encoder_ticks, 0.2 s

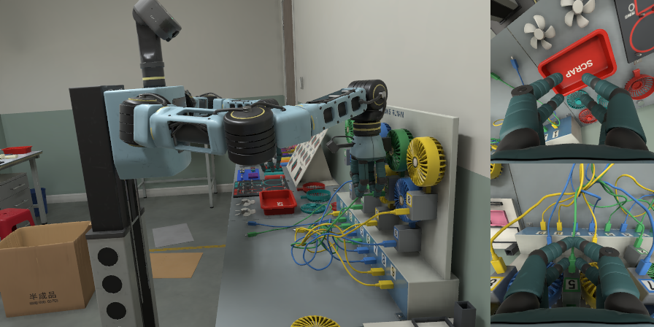R joints 82 36 -72 73 80 -100 -57, 568 -224 1019, 1 0 -100, -3 100 0, 0, tips 19 -3 130, 19 6 131, -19 10 131, -19 -11 131. L joints 63 82 -67 125 84 -89 -76, 374 320 965, 1 0 -100, 48 88 0, 26, tips 18 21 131, 19 -21 131, -19 -21 131, -19 21 131. Torso joints 726. Base. Camera 305 -1063 1288, -2 98 -22, 100 0 -7
2979,2459,1225,2883,2954,914,1405,0,19,-3,130,19,6,131,-19,10,131,-19,-11,131,2762,2981,1283,3474,3007,1040,1182,26,18,21,131,19,-21,131,-19,-21,131,-19,21,131,726,0,0,2048

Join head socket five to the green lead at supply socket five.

2982,2446,1223,2856,2948,921,1392,0,19,29,104,19,-39,87,-19,-35,90,-19,34,91,2763,2976,1282,3469,3006,1038,1180,26,18,21,131,19,-21,131,-19,-21,131,-19,21,131,726,0,0,2048
